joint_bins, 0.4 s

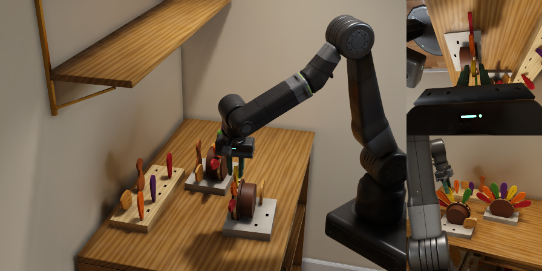R joints -64 29 90 -10 67 -60, 347 353 212, 11 -14 -98, 79 62 0, 22. Torso joints 456. Base. Camera -725 1341 1046, 70 -56 -44, -63 -77 -2

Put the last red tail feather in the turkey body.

125 122 119 129 143 128 51 128 128 128 128
